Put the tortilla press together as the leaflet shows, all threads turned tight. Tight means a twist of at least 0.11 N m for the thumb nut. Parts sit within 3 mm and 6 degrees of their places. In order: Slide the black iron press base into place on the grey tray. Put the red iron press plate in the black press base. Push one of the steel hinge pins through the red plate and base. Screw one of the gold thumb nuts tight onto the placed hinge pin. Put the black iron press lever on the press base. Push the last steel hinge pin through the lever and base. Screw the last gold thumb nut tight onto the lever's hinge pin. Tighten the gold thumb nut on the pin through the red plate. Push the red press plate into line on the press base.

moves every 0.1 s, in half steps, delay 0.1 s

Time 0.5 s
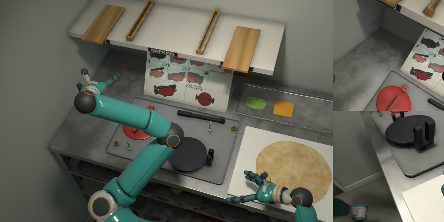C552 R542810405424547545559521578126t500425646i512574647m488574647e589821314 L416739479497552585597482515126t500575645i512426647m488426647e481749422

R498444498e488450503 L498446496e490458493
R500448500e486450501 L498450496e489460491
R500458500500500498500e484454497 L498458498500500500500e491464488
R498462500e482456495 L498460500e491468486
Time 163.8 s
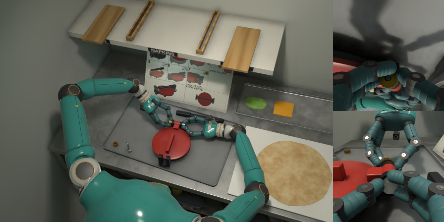C552 R494831492405510530530500595006t500487645i512507645m488513646e557822400 L475832499562569462550502587010t500519645i512500640m488482647e385760480

L500498502481500505500t500504500i500488503m500495500
L502500501473500509500t500505500i500485505m500497500
L502500501469500510500i500485505
L501502504467500510500t500495500i500496504m500505500
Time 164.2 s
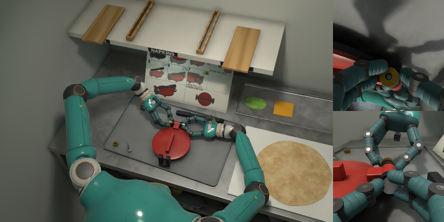C552 R494831492405510530530500595006t500487645i512507645m488513646e557822400 L475832499558564450549521584024t500523646i512486644m488478647e391764482

L501502504467500508500t500493500i500500502
L500502502475500506500t500492500m500505500
Lt500500499i500504501m500506500
Lt500495498i500502499m500503499
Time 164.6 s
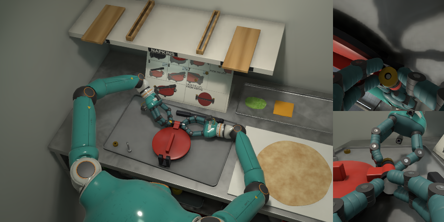C552 R494831492405510530530500595006t500487645i512506645m488513646e557822400 L475832499556557440548538579018t500519646i512486647m488483647e396769484

Lt500486494i500508497m500510496
L500500500508500498500t500477490i500513493m500515493
L500500498519500495500t500477490i500513494
L499498496529502491500t500477489i500510495m500518492
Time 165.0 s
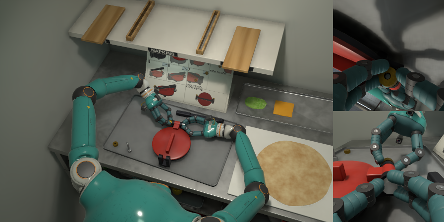C552 R494831492405510530530500595006t500487645i512506645m488513646e557822400 L475832500557560444548531582008t500516645i512497641m488483646e394767483

L499498494533502490500t500479490i500504498
L499500494533500492500t500479490i500502500m500520492
L497500495533500492500e461474485
L497500495527500491500
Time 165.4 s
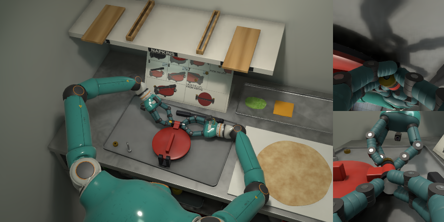C552 R494831492405510530530500595006t500487645i512506645m488513646e557822400 L475832500561568459550507586005t500515645i512502640m488484646e386761481

hold
L499502496504502499500
hold
hold
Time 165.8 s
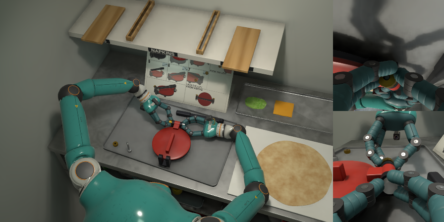C552 R494831492405510530530500595006t500487645i512506645m488513646e557822400 L476832500563569463550501587005t500515645i512502640m488484646e385761480

Lt500489496m500510497
L497500497498500500500t500501500m500501500
Lt500502500i500498500m500499500
L500502498496500501500t500502499i500497500m500497500
L500500500485500506500t500502500i500495501m500495500
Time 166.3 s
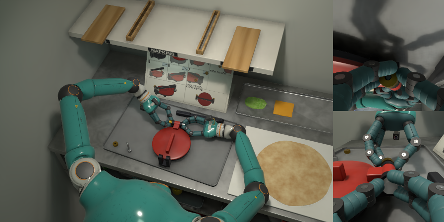C552 R494831492405510530530500595006t500487645i512507645m488513646e557822400 L475832499562568462550503587010t500519645i512501640m488483646e385761480

L502500501475500508500t500504500i500487503m500494500
L502502501471500509500t500504500i500484504m500498500
L500502502469500510500t500501500i500492505m500504500e540520513
L501502504467500508500t500501500i500494504m500507500
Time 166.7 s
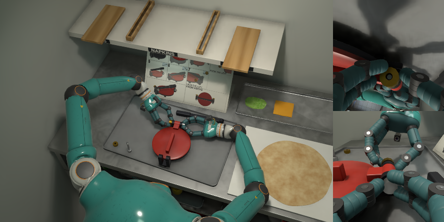C552 R494831492405510530530500595006t500487645i512507645m488513646e557822400 L475832499558563448549524584022t500523645i512487644m488479646e392765483

L501502504469500508500t500494498i500501501m500503499
L500502502481500505500t500497500i500500501m500502500
Lt500491500i500502500m500504500
L500500500502500500500t500502501
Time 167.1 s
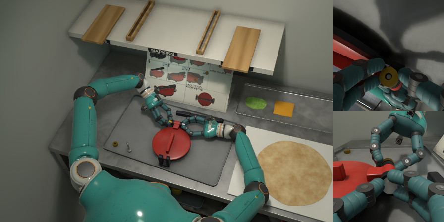C552 R494831492405510530530500595006t500487645i512506645m488513646e557822400 L475832499555557439548539579018t500520645i512487646m488483646e397769484

L500500500506500499500m500501500
L500500498514500497500t500492496i500505498m500506497
L501500498523500494500t500481492i500511495m500511495
L500500500531500490500t500485494i500509496m500509496
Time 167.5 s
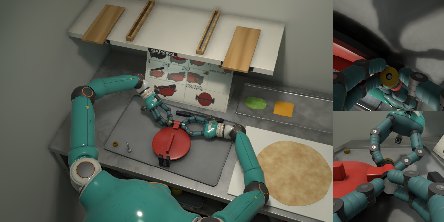C552 R494831492405510530530500595006t500487645i512506645m488513646e557822400 L475832499557561445549529583013t500519645i512492645m488485646e393766483

L500500498533500490500t500490497i500504499
L499500496535500491500t500489496i500501500m500511496
L497500497533500492500t500487495i500502500m500513496e468474487
L498500499519500495500t500484493i500504498m500514495
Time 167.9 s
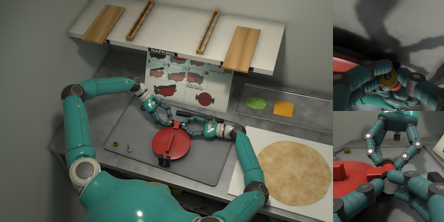C552 R494831492405510530530500595006t500487645i512507645m488513646e557822400 L475832499562568462550504587010t500518645i512497643m488484646e385761480

Lt500482492i500505497m500516494
Lt500480491i500506497m500517493
Li500504498
Lt500485493m500514495
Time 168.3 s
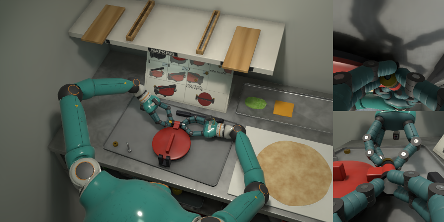C552 R494831492405510530530500595006t500487645i512506645m488513646e557822400 L475832499562569464550501587006t500516644i512502640m488484646e385760480

Lt500495498i500499500m500505498
L500502498498500500500t500501500i500497501m500499500
L500502498496500501500t500503500i500495501m500498500
L500502500494502501500t500503500i500494501m500497500
L500500502484502504500t500503500i500494501m500496500
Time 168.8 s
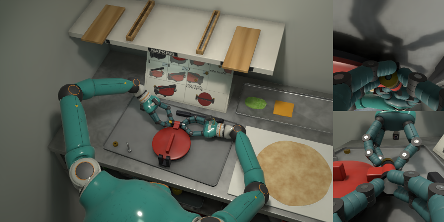C552 R494831492405510530530500595006t500487645i512507645m488513646e557822400 L475832499562569462550503586012t500520645i512499640m488482646e385760480

L501502504475500506500i500496501m500498500
L501502504471500509500t500502500
L502502501469500510500t500497501i500493506m500503501
L503500503467500510500t500495501i500490506
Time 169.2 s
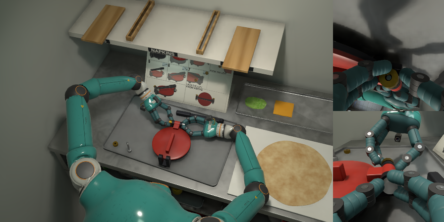C552 R494831492405510530530500595006t500487645i512507645m488513646e557822400 L475832499558563448549524584017t500522645i512494642m488480646e392765483

L501502504469500510500t500494499i500496503m500503500
L500502502481500505500t500486495i500507497m500510497
L500502500494500501500t500481491i500515493m500514494
L500500500502500500500t500489495i500508497m500509497
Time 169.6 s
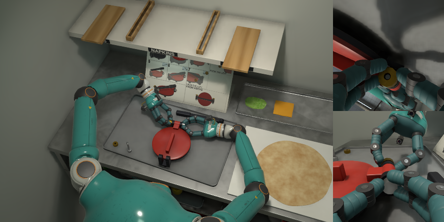C552 R494831492405510530530500595006t500487645i512506645m488513646e557822400 L476832499555557439548538579010t500516644i512495643m488483646e397769484

L498498499504500499500t500489495m500510496
L498498499514500497500t500488495i500501500m500512496
L497498497525500492500t500485494i500503499m500513495e471468491
L497498497533500490500t500483492i500505498m500515494
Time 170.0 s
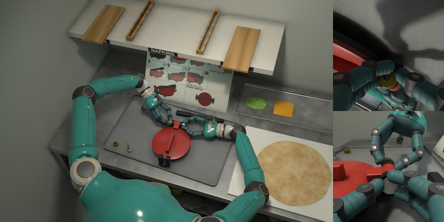C552 R494831492405510530530500595006t500487645i512506645m488513646e557822400 L475832499557561445549529582007t500516644i512500642m488484646e394766483

L499498496534500489500t500482491i500505497m500516493
L497500497534500489500t500480491i500506498m500518493
L497500497533500492500i500504499
L497500497521500495500
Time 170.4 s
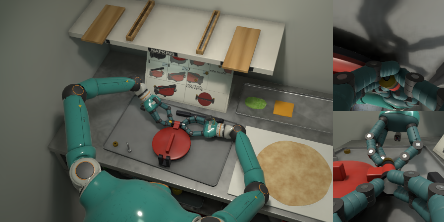C552 R494831492405510530530500595006t500487645i512506645m488513646e557822400 L476832500562568461550504587004t500515644i512505640m488483646e386760481

L497500497
Rt500516492m500484492
hold
Lt500485494m500514495
Lt500495498i500500499m500505499
L497500497498502500500t500501500i500499500m500499500
Lt500502500i500497500m500498500
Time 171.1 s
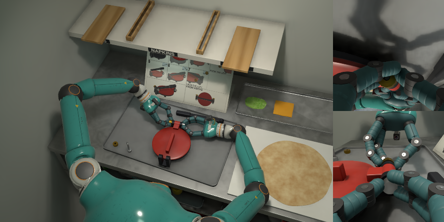C552 R494831492405510530530500595006t500487645i512507645m488513646e557822400 L475832500562569463550501587005t500517645i512506640m488483646e385760480

L500502498496500501500t500502499i500496501m500496500
L500500500486500503500t500503499i500495501m500495500
L500500502475500508500t500505500i500482504
L503500503471500509500t500506500i500480505m500499500
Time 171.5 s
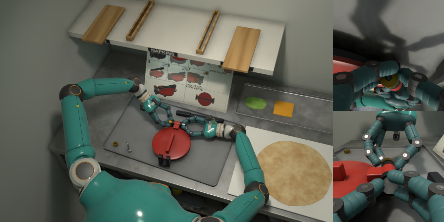C552 R494831492405510530530500595006t500487645i512507645m488513646e557822400 L475832499561567457550509586013t500521644i512501640m488479646e388762481

L503502503469500510500t500499501i500489505m500503500
L501502504467500510500t500492501i500494504m500507501
L500502502469500508500t500495499i500502500m500503499
L500500502483500504500t500498500i500501501m500502500
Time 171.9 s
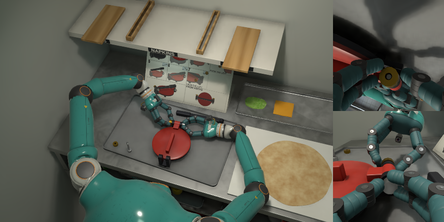C552 R494831492405510530530500595006t500487645i512507645m488513646e557822400 L475832499556559442548533581019t500520646i512486646m488482647e396768484

L500502500i500502500m500505500
Lt500501501m500504501
L500500500504500499500
L500500500514500497500t500493497i500505498m500504498
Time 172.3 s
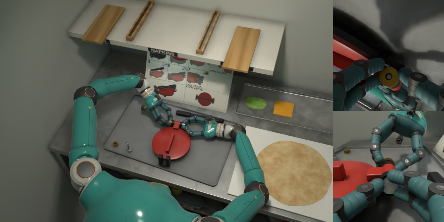C552 R494831492405510530530500595006t500487645i512507645m488513646e557822400 L475832499555557439548538579017t500521646i512488646m488484647e397768484

L500500500525500492500t500483493i500511495m500510495
L500498498531500490500t500477489i500516492m500516492e467470490
L500498498533500490500t500479491i500513494m500517493
L498498499533500492500m500518493
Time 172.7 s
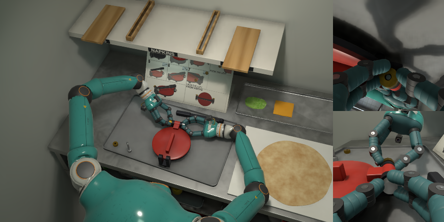C552 R494831492405510530530500595006t500487645i512506645m488513646e557822400 L476832499559564451550519585007t500516644i512499641m488485646e390763482

L497498497531500492500i500503499m500519492
L497500497521500493500i500501500
Li500500501
hold
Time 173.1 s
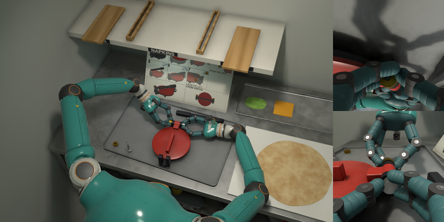C552 R494831492405510530530500595006t500487645i512507645m488513646e557822400 L476832499563569463550500587004t500516644i512504639m488485646e385760480

hold
L498500499499500502500t500490496m500510497
Lt500501500i500500499m500501500
L498500499498500500500t500501500i500499500m500499500
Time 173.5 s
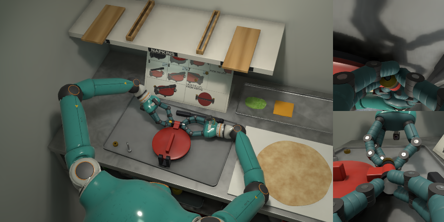C552 R494831492405510530530500595006t500487645i512507645m488513646e557822400 L475832499562569463550501587006t500517645i512504640m488485646e385760480

L500500500494500501500t500502500i500497500m500497500
L500500502484500504500t500502500i500495501m500496500
L500500502475500506500t500504500i500487503m500495500
L500502502471500509500t500505500i500482505
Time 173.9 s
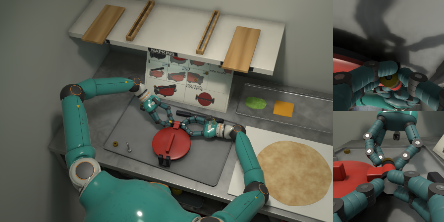C552 R494831492405510530530500595006t500487645i512507645m488513646e557822400 L475832499560566456550512586014t500521645i512499640m488481646e388762481

L503502503469502510500t500497500i500489506m500504500
L503502503467500510500t500491500m500504500e544524512
L501502504469500510500t500490500
L500500502481500505500t500501500m500505500
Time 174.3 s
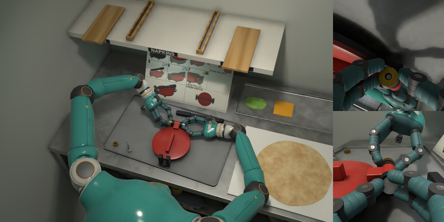C552 R494831492405510530530500595006t500487645i512507645m488513646e557822400 L475832500555559441548536580016t500518646i512488646m488482647e397767484

Lt500496498i500502499m500504499
L500500498502500500500t500487494i500509496m500511496
L500502500506500499500t500478489i500515493m500516493
L500500498514500497500t500477489i500514494m500517493
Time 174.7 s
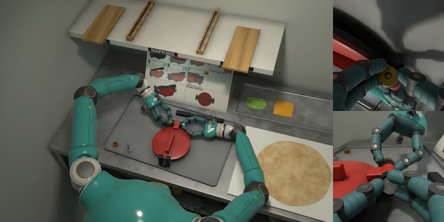C552 R494831492405510530530500595006t500487645i512506645m488513646e557822400 L475832499556558440548537580011t500517645i512495643m488484646e397768484

L499498496523500492500t500478490m500518493
L497498497531500490500t500480491m500519492
L497500495535502491500
L499500494535500491500
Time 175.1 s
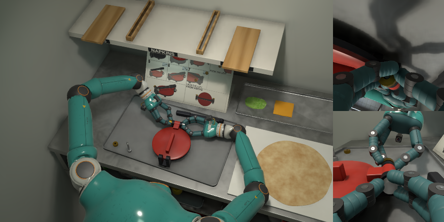C552 R494831492405510530530500595006t500487645i512506645m488513646e557822400 L476832500559565453550516585005t500515644i512503640m488484646e390763482

L499500494531500490500
L497498497519502493500
L497500497508502498500e497488497
Le500492498
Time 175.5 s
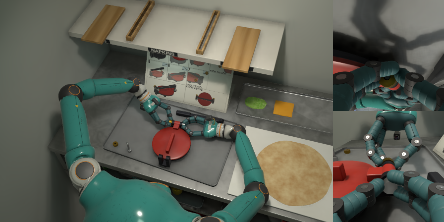C552 R494831492405510530530500595006t500487645i512506645m488513646e557822400 L476832500562569463550501586004t500515644i512504639m488484646e385760480

hold
L499500496500500500500
hold
Lt500485494m500514495
Lt500495498m500505498
L498500499498500500500t500501500i500499500m500499500
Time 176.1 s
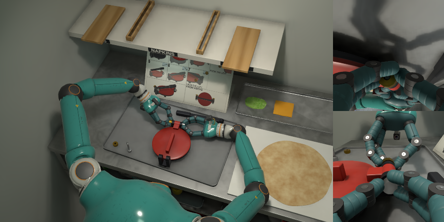C552 R494831492405510530530500595006t500487645i512506645m488513646e557822400 L475832500562569463550501587005t500516645i512504639m488484646e385760480

Lt500502500i500498500m500498500
L500500498496500501500t500502499i500496500m500496500
L500500500486500503500t500503500i500495501m500496500
L502502501475500508500t500505500i500484504
